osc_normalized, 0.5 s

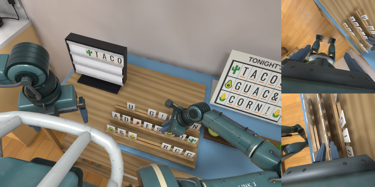R 341 -359 100, 23 39 -89, 85 -52 -1, 16. L 289 -7 380, 0 0 -100, 0 -100 0, 110. Base. Camera 15 -125 832, 57 -19 -80, -24 -97 7

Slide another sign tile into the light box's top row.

[0.000, 0.000, -0.002, 0.000, 0.000, 0.000, 1.00, 0.000, 0.000, 0.000, 0.000, 0.000, 0.000, -1.00, 0.000, 0.000, 0.000]
